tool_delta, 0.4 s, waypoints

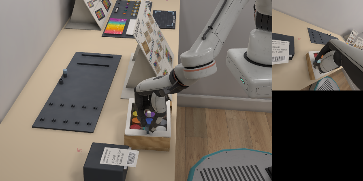R 57 766 1169, -4 100 2, -72 -4 69, 2, tips 22 51 176, 23 83 178, 10 64 89, -14 61 80, -31 59 73. Base. Camera 859, 1 49 87, 100 -2 0

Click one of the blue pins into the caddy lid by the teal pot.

R500500505500499500498t503516495i502485495m500499500r499500500l501500501 B501500500
